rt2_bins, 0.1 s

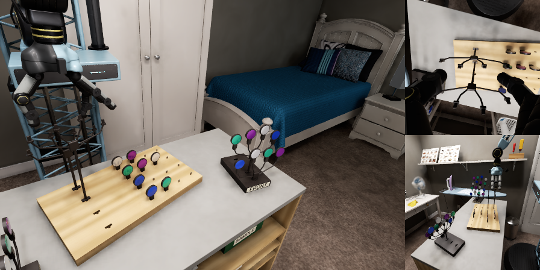R 494 -10 282, 1 -7 -100, -25 97 -7, 92, tips 0 -59 176, 30 124 157, 0 56 178, -30 125 157. Base. Camera 1136 -12 573, -70 50 -51, 53 84 9

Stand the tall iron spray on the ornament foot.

0 128 128 125 128 128 128 101 128 128 128 128 128 128 128 128 128 128 128 128 128 128 128
